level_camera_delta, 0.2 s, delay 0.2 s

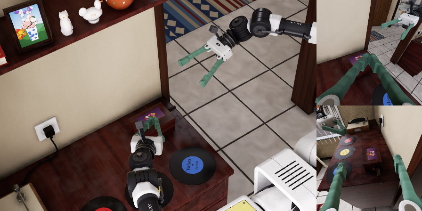R 39 1337 1385, -78 38 -50, -54 1 84, 124. L -106 1338 1150, 12 28 95, 99 -1 -12, 0. Camera 2346, -5 74 67, 100 7 0

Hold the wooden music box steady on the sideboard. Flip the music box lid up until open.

R499543500 L500540502
